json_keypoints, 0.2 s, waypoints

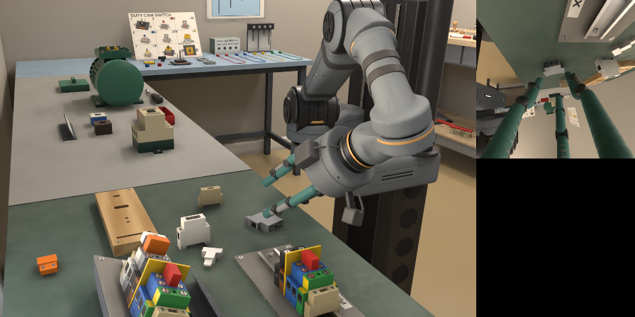R 372 274 66, 24 -72 -64, 72 58 -38, 56. Base. Camera 756 975 437, -37 -86 -35, -92 40 1
{"arm": {"points": [342.8, 360.5, 143.4, 344.7, 251.4, 80.6, 399.6, 295.6, 51.7]}, "base": [0.0, 0.0, 0.000]}

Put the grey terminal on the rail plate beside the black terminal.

{"arm": {"points": [344.7, 355.1, 129.0, 346.7, 246.1, 66.2, 401.5, 290.4, 37.3]}, "base": [0.0, 0.1, 0.000]}
